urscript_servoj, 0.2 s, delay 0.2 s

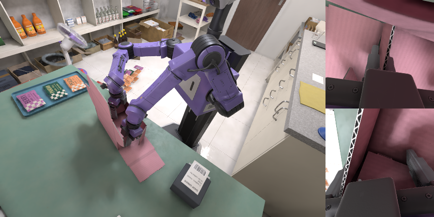R joints 78 31 100 100 -56 -120 -24, 473 -77 823, -5 -1 -100, 73 68 -4, 94. L joints 148 -13 15 112 -11 -27 60, 500 129 818, 26 8 -96, 31 -95 0, 7. Torso joints 636. Base. Camera 598 493 1502, -39 -54 -74, -88 46 14
servoj([1.3608, 0.5428, 1.7527, 1.7390, -0.9777, -2.0975, -0.4274]) # right
rq_move(0) # right
servoj([2.5910, -0.2221, 0.2671, 1.9480, -0.1951, -0.4658, 1.0527]) # left
rq_move(237) # left
set_torso([0.636])
set_base([0.000, 0.000, 0.0000])

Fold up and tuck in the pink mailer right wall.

servoj([1.3569, 0.5977, 1.7438, 1.8059, -0.9724, -2.0923, -0.4185]) # right
rq_move(181) # right
servoj([2.5724, -0.2323, 0.2589, 1.9480, -0.2047, -0.4375, 1.0483]) # left
rq_move(255) # left
set_base([0.000, 0.000, -0.0003])
